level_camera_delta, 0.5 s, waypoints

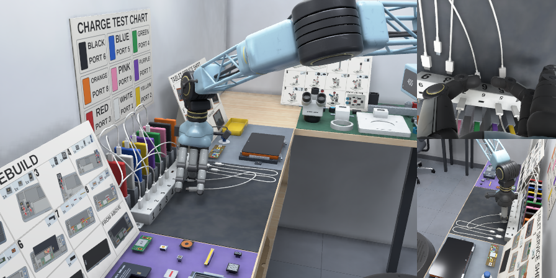R -39 541 1104, -5 100 -3, -8 -3 -100, 19, tips 0 -23 157, 30 120 161, 0 19 159, -30 120 161. Base. Camera 574, 0 36 93, 100 -1 0

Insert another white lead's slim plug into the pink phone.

R499499517500501500503t500500500i500506495m500503501r500506495 B500500500
